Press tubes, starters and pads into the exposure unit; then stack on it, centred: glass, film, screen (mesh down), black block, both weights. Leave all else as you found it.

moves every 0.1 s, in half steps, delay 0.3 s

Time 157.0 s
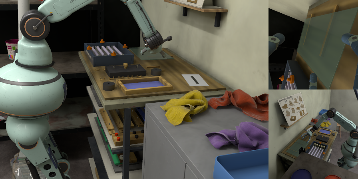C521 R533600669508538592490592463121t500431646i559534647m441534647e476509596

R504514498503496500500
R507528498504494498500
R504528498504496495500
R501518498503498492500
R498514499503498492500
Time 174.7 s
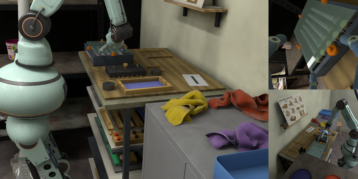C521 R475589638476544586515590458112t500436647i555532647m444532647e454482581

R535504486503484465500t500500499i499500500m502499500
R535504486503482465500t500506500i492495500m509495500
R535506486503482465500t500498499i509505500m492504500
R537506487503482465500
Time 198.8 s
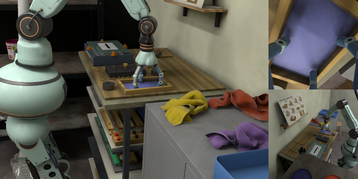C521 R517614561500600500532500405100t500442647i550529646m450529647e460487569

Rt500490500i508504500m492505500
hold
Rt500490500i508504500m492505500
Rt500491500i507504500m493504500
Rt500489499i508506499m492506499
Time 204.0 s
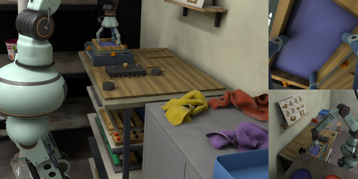C521 R469597679500600500596500529119t500438647i561534648m438535647e433482620

hold
Rt500506500m510494500
Rt500505500i490494500m510494500
Rt500503500i489494500m510494500
R500498500t500503500i489494500m510494500
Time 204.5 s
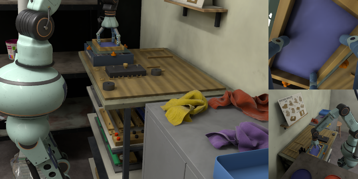C521 R469597679499600500596501529106t500442647i554531647m445532647e433482620

R500482500t500504500i490494500m510494500
R501464498t500506500i490494500m510494500
R503444490t500507500i490494500m510494500
R509438474t500511500i490494500m511494500
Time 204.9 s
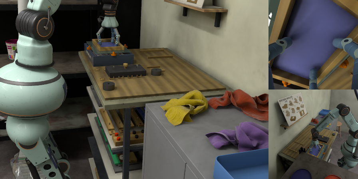C521 R469596679499600500596501529086t500447647i543525647m456525647e433482619

R521464444500498500500t500512500i490494500m511494500
R531496414500496500500t500512500i496498500m505497500
R535514402t500512500i495498500m505497500
R536516400498496499500t500509498i488493496m512493496
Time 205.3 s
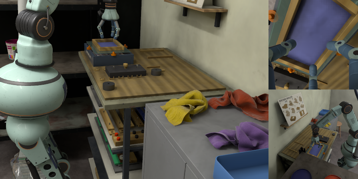C521 R471585675500600500595500530062t500456647i532518647m468519647e430478614

R536516400498496499500t500526489i466480481m535480480
R535516399t500507498i493495497m508495497
R535516399498498499500t500497502i509505504m491505504
R536514400498496499500t500488506
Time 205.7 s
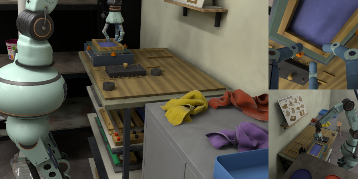C521 R478588654500600501595500533038t500470646i522513645m478513645e431473604

R536516400
R535516402497496500500
R535516402498496499500
R533518408
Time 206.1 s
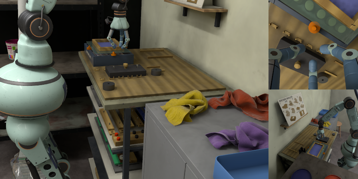C521 R486591632500600501594500535036t500472646i523513646m478512646e432471595

R524526433498498499500
R513532465
R505522489
hold
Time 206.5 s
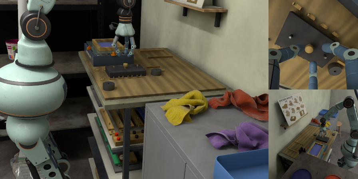C521 R493595611500600501593500536041t500471647i525514647m475514647e435471589

hold
R500518500
R500536500
R500542500
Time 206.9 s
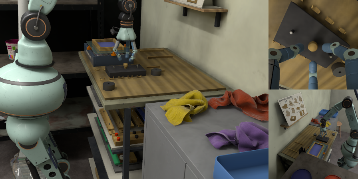C521 R494599609500600500593500537041t500471647i525514647m475514647e438473588

R500536500
R498522499
hold
hold
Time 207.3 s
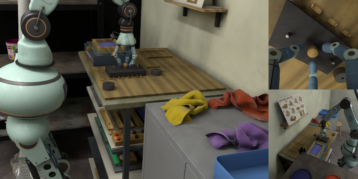C521 R494606609500600500593500537041t500471647i525514647m475514647e442475590

hold
Rt500505500i496498500m505498500
hold
Rt500505500i496498500m505497500
Rt500505500i496498500m505497500
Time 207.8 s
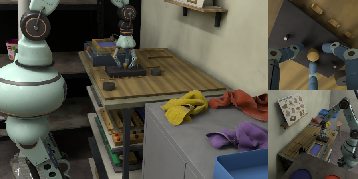C521 R494607608500600500593500537041t500471647i525514647m475514647e444476590

Rt500505500i496498500m505497500
Rt500505500i496498500m505497500
Rt500505500i496497500m505497500
Rt500505500i496497500m505497500
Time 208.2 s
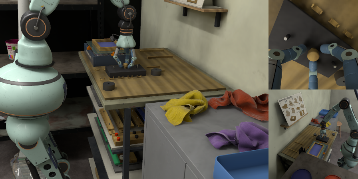C521 R494607608500600500593500537031t500477647i521512647m480511647e444476590

Rt500500499i496497500m501500500
Rt500502499i498499499m503498498
Rt500514493i484491491m517490490
Rt500525487i473484480m529483478
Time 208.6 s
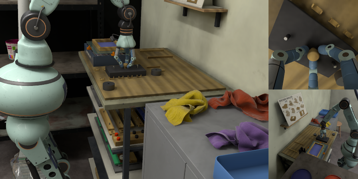C521 R494607608500600500593500537021t500482647i517509647m485509648e444476590

Rm529483479
Rt500522488i474485482m528484480
R502496501
R502478501
R499454502t500523487i472484480m529483479
R498426503500502500500t500526484i469482476m532481474
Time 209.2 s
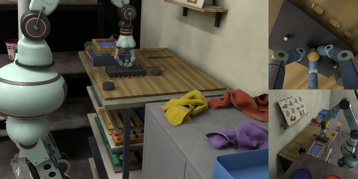C521 R494607608500600500593500537017t500484646i515509646m486508646e444476590

R496406509500506500500t500528482i467481473m534479471
R487412528500518500500t500530481i465480471m536479469
R480436545500530503500t500529481
R479462556500536503500
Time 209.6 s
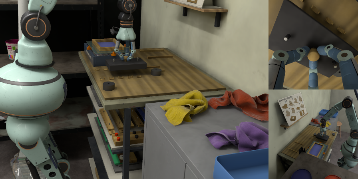C521 R494596609500600500593500536017t500484646i515509646m486508646e438473588

R479478559500536500500
R479486556500536500500
R476488557500538500500
R476488557500538500500
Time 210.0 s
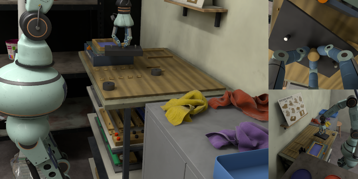C521 R490584619500600500599500514016t500484646i515509646m487508646e429469588

R476488557502536501500
R477486558502536501500
R479486556501536498500
R476486557500538500500
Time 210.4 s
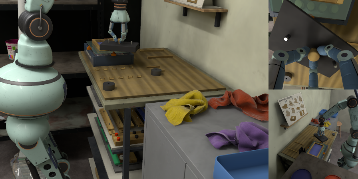C521 R485581631500600499599500486016t500484646i515509646m487508646e427469591

R476486557502538501500
R479486556502536501500
R477486555500536500500
R476488557500536500500
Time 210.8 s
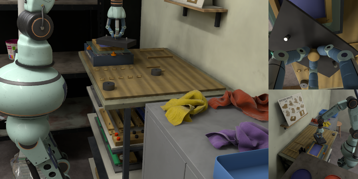C521 R480578644500600499591500460016t500484646i515509646m487508646e426469594

R476486559501538498500
R477486555501538498500
R476486557502538501500
R476486557502536501500
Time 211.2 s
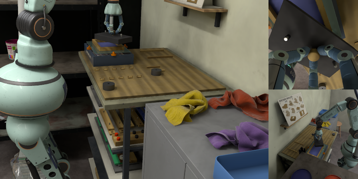C521 R475576656500600499577500436016t500484646i515509646m487508646e426470599

R477490558500536500500
R477504555500536500500
R480522547502532501500
R488534531502520501500
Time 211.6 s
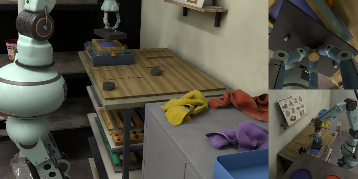C521 R470573669500600499556499417016t500484646i515509646m487508646e425472604

R495538514500508500500
R499524502501502498500i465480470m535478469
hold
hold
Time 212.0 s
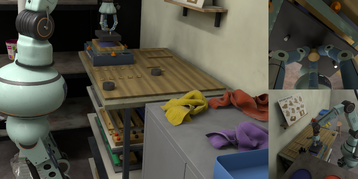C521 R466579678500600499539500408016t500484646i515509646m487508646e427475611

hold
hold
R499508502499502502500
R499518502
R499520502499502502500
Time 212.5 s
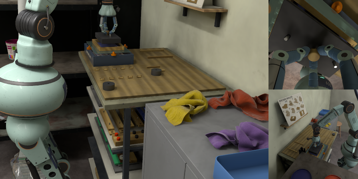C521 R466581678500600500539500408016t500484646i515509646m486508646e427476613

R498520499
R498522499
R500522500
R500516500
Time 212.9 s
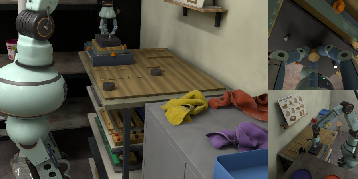C521 R466584678499600499538499407016t500484646i515509646m486508646e428477614

R500512500
hold
R500500500
hold
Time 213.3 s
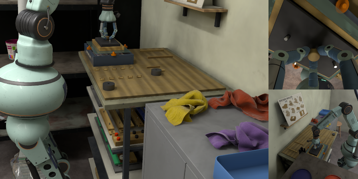C521 R466589678499600499537499407016t500484646i515509646m486508646e430479616

hold
R500504500t500515492i480488487m520488487
Rt500501500i499500500m501500500
Rt500498500i502501500m498501500
Rt500496500i503502500m497502500
Rt500490500i509505500m490505500
R501498498t500475500i521512500m478512499
R500478497t500480500i517510500m482510500
